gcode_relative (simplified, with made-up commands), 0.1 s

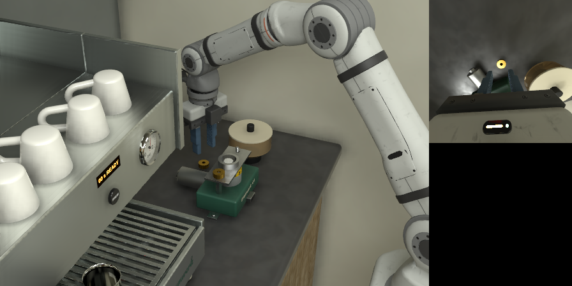R 606 -223 69, -1 0 -100, -43 -90 0, 34. Base. Camera 121 906 864, 32 -78 -54, -93 -37 0

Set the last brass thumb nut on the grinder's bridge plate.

G91 G1 X0.7 Y-1.5 Z-7.3 A0.0 B-0.3 C6.9 S34.4
